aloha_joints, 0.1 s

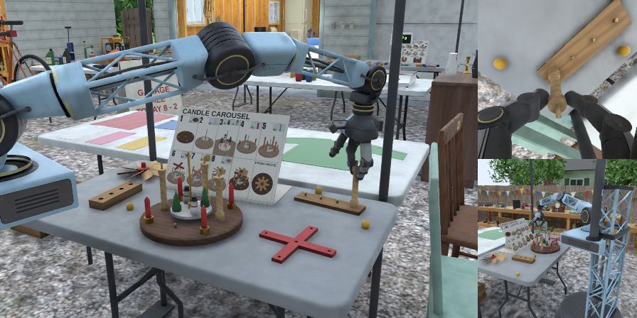R joints 28 74 32 37 -28 74 -67, 956 -289 133, 3 5 -100, 55 83 6, 19, tips 0 -23 176, 30 122 160, 0 19 178, -30 125 157. Torso joints 488. Base. Camera -179 -978 578, 65 69 -30, 72 -69 -1
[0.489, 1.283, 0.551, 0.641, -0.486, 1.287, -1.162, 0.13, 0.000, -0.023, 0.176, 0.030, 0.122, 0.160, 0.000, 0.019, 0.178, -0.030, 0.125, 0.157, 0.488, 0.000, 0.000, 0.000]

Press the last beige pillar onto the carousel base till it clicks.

[0.490, 1.288, 0.549, 0.647, -0.487, 1.274, -1.161, 0.01, 0.000, -0.013, 0.172, 0.030, 0.122, 0.159, 0.000, 0.002, 0.171, -0.030, 0.121, 0.161, 0.488, 0.000, 0.000, 0.000]
